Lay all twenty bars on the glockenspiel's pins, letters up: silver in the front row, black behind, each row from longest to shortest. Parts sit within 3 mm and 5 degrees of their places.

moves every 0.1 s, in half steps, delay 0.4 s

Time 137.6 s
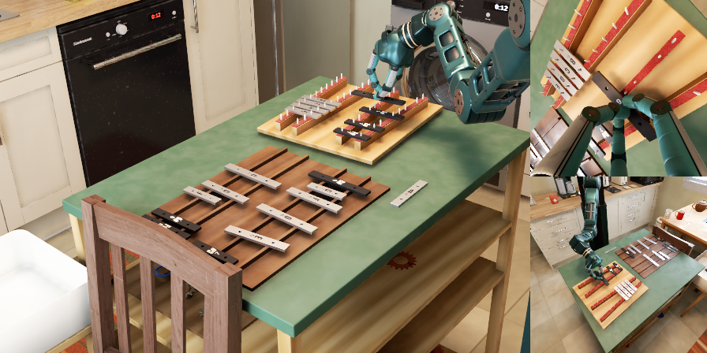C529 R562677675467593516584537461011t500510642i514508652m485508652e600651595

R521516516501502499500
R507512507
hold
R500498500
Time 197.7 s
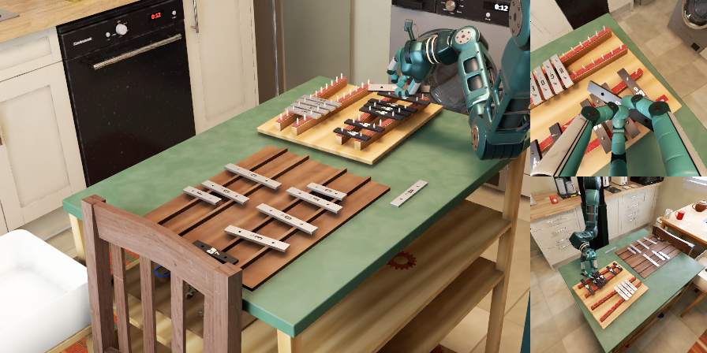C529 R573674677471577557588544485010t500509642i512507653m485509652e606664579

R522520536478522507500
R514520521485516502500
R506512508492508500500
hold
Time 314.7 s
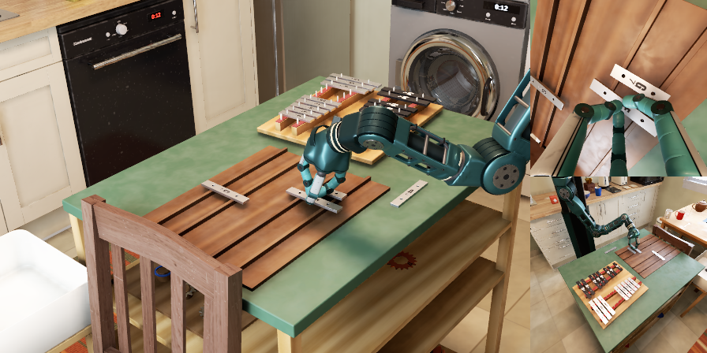C529 R515691578472593525568538438006t500498650i514508652m486508652e602672563

Rt500503498i486492492m514492492
Ri485491491m515491491
Rt500503498i484491490m516491491
Rt500503498i483490490m517490490
Rt500504497i482489489m518490489
Ri481489488m519489488
Rt500504497i480488487m520488487
Ri479488486m521488486
Rt500503498i478487485m522487485
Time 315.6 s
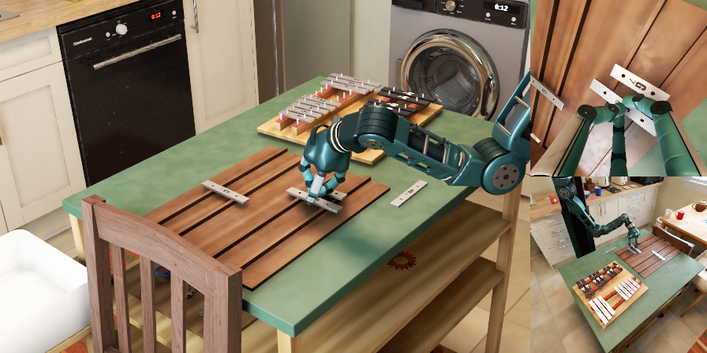C529 R515691578472593525568538438007t500504647i514508652m486508652e602672563

Ri477487484m523487485
Rt500502499i476486484m524486484
Ri475486483m525486483
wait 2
R499484504496502504500
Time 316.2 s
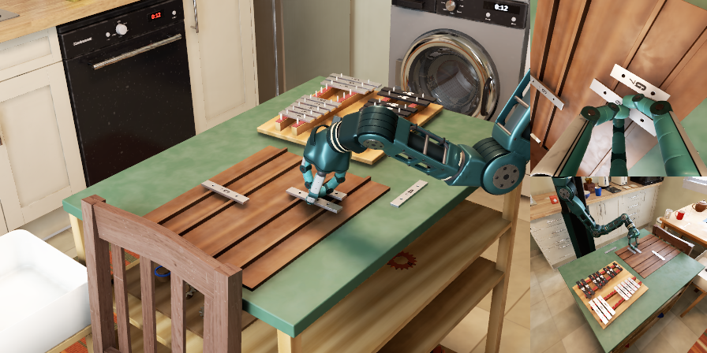C529 R515691578472593525568538438011t500509643i514508652m486508652e602672563

R498464509491506510500
R500444524487512518500
R506438541481520521500
R516442566470532527500
R523454585463542532500
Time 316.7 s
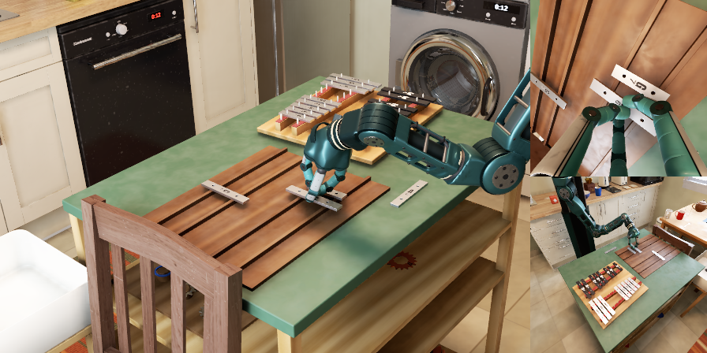C529 R515689578470593524567538436012t500510642i513508652m486508652e601672564

R521470587458546535500
R518482576455546535500
R513488563455546535500
R507488555454544536500
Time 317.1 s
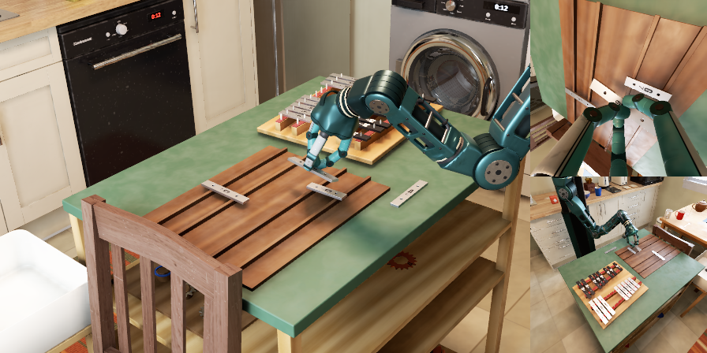C529 R516676589457589514546535418011t500510642i513508652m486508652e600672568

R504488549454542536500
R502490545454542536500
R499490543451542537500
R498486541452542538500
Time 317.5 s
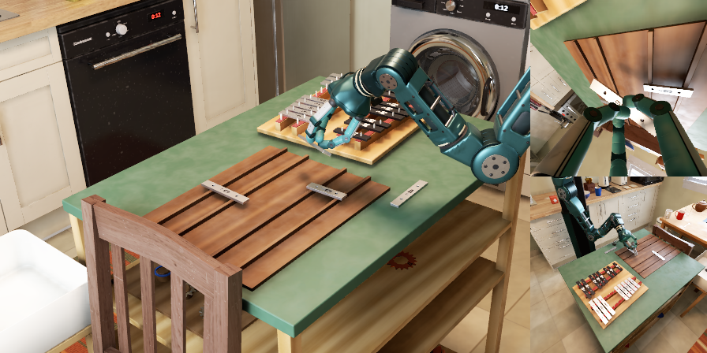C529 R519672604437578503508511401011t500510642i513508652m486508652e604674576

R496480540452542538500
R496478540452542538500
R497478543452542538500
R498478544452542538500
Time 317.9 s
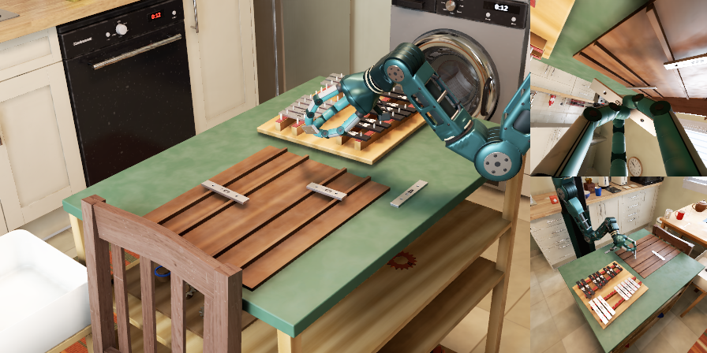C529 R519669614419558501479473406011t500510642i513508652m486508652e608675581

R501482544452542538500
R505488545451542537500
R508496548451542534500
R511504548449542532500
